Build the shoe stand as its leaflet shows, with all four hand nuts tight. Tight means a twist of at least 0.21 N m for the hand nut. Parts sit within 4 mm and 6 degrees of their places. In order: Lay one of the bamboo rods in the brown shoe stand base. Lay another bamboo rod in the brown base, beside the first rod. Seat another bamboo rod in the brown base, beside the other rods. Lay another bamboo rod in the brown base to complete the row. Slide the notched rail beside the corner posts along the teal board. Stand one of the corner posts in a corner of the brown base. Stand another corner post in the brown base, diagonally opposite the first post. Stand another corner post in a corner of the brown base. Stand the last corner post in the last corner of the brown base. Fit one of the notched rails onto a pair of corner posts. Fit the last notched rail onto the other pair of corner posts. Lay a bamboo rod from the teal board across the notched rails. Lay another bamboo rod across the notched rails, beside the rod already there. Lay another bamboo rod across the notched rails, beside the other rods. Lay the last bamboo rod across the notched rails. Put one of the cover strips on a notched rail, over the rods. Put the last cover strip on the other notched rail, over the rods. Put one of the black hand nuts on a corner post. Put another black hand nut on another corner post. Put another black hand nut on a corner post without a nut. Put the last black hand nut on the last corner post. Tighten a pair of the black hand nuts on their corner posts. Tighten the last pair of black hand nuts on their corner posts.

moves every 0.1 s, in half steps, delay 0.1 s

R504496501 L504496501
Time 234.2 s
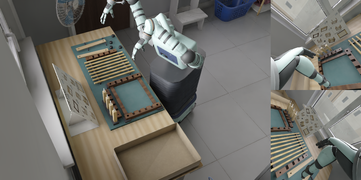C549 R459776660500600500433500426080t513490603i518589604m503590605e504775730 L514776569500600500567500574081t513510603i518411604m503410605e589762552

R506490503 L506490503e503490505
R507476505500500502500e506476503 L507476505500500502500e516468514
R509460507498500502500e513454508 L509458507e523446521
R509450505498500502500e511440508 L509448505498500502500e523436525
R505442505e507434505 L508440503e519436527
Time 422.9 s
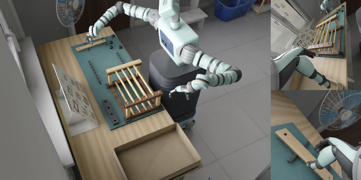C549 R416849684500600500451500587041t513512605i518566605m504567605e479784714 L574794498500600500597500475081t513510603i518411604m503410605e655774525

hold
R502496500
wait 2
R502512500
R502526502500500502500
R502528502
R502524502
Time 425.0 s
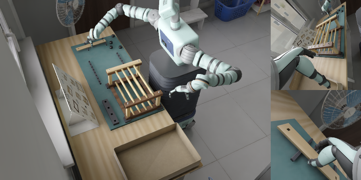C549 R416855684500600500451500587030t512519605i519561606m504561606e479787713 L574794498500600500597500475081t513510603i518411604m503410605e655774525

Rt498513498
hold
hold
R502484500e498486498
R502470500
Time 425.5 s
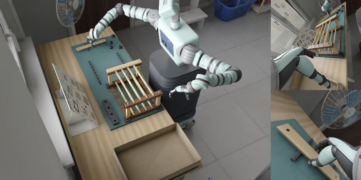C549 R416855684500600500451500587029t511520606i518561606m503562607e479787713 L574794498500600500597500475081t513510603i518411604m503410605e655774525

R502462502
R502462502
R502476500
hold
hold
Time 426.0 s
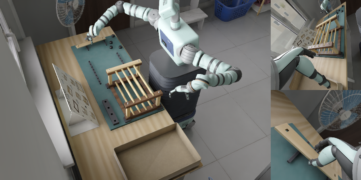C549 R416848684499600500451500587029t510520606i518561606m503562607e479783714 L575794498500600500597500475081t513510603i518411604m503410605e655774525

hold
B497505500
B491515500
B486526500
B481536500
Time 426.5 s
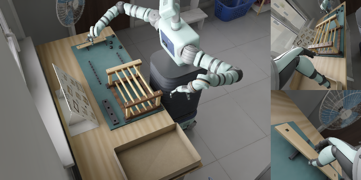C549 R419849683500600499451501587029t510520606i518561606m503562607e482783713 L577793496500600500597500475081t513510603i518411604m503410605e658774524

B476544500
R505492497502500500500 B472550500
B470553500
B469555500
B469555500
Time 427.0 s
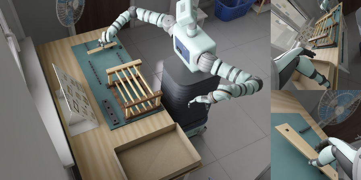C549 R444848665500600501451499587029t510520606i518561606m503562607e505783696 L603794478500600500597500475081t513510603i518411604m503410605e681774508

B471552500
B474547501
B478540501
B483531500
B488521500
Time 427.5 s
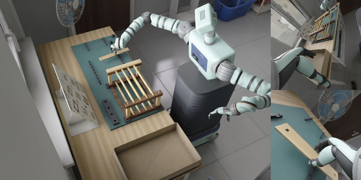C549 R468847647499600501451499587029t510520606i518561606m503562607e530783678 L628794460499600501597501475081t513510603i518411604m503410605e706774490

B494510500
hold
hold
hold
hold
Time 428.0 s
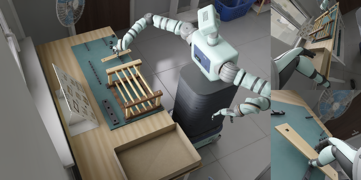C549 R471849645500600500451500587029t510520606i518561606m503562607e535783674 L630794459500600500597500475081t513510603i518411604m503410605e711774486

hold
hold
hold
hold
R506472489500492500500
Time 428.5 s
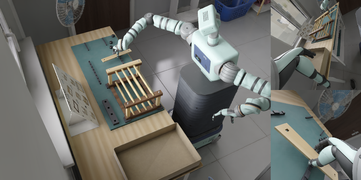C549 R472848645500600501451499587029t510520606i518561606m503562607e535783675 L631794459500600500597500475081t513510603i518411604m503410605e711774486

R514444474500482500500
R522428455500468500500
R526424439500458500500
R529422431500454498500
R529422431500452498500
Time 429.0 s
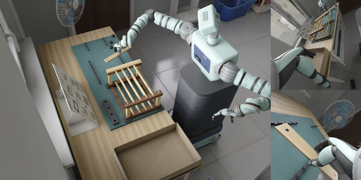C549 R476832634499600501430499571029t510520606i518561606m503562607e536777677 L631794459500600500597500475081t513510603i518411604m503410605e711774486

R527422431498452498500
R528424429498452498500
R533434424500448500500
R535448418500444500500
R536468414498440498500
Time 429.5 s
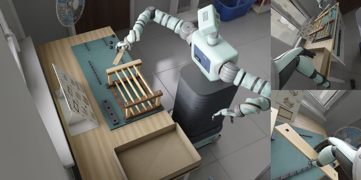C549 R484813613499600501405499531029t510520606i518561606m503562607e537770676 L630794459500600500597500475081t513510603i518411604m503410605e711774486

R536486412498438498500
R536494410498436498500
R538494410498436500500
R539494408498438500500
R539494408498438498500
